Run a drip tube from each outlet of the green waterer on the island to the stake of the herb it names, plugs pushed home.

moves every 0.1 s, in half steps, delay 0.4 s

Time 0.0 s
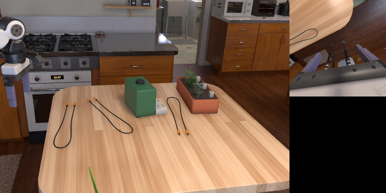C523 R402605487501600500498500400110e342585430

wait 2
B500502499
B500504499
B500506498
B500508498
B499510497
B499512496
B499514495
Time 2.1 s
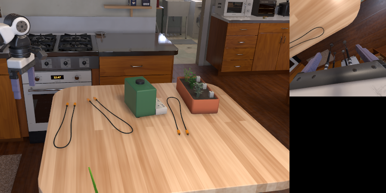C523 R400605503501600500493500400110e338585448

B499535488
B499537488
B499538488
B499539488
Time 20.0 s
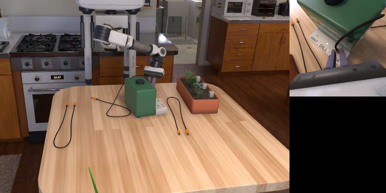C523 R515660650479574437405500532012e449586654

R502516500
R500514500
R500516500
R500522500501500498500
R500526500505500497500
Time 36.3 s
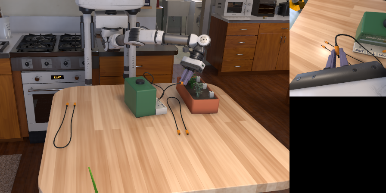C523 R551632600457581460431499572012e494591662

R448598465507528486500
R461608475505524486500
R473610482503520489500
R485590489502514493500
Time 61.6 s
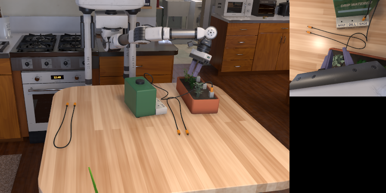C523 R567630631467593482451500587031e502588668

R471520447502546475500
R473522447500546475500
R475524446498544476500
R477526448496544476500
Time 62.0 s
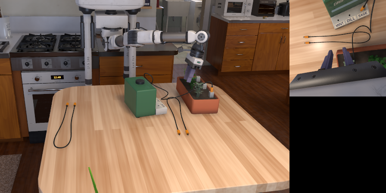C523 R560634620479598496482500598031e493591661

R479528446492546477500
R480528445490546476500
R482528445490546476500
R482530445488546478500
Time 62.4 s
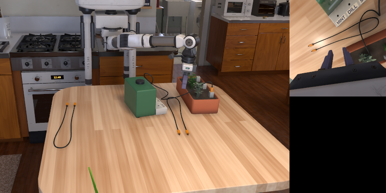C523 R555638609496600501514500599031e483595656

R487530446487544481500
R489532445485544481500
R489534447483544481500
R489534447481544482500
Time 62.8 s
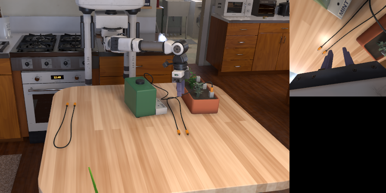C523 R552644597513599493547500588031e471598651

R494534450480544484500
R496534451480544486500
R497536453479542491500
R495538456479540491500
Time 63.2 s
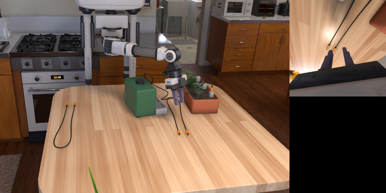C523 R549651585521595477572500569031e463601649

R499538461480540493500
R499540463478540495500
R503542468478540495500
R500544473479536497500
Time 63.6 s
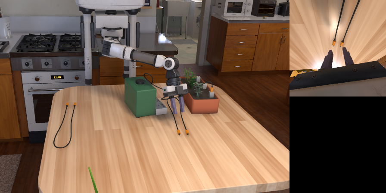C523 R549658575520588458590501543031e461603649

R500540482485526497500
R500532490492516500500
R499518496496508501500
R502504500498502500500
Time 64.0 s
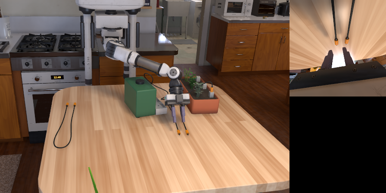C523 R549667568510580441599500516031e466606649

R500500500
hold
R500502500
R500512500
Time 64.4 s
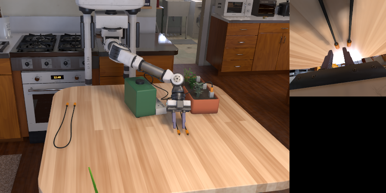C523 R549672566503577436600501506031e471610649

R500522498
R500526498
R500524500
R500518500
R500514500
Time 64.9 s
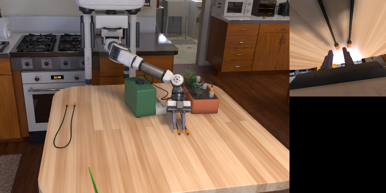C523 R549674566504577436600500506031e471610649

R500514500
hold
R500514500502500501469
hold
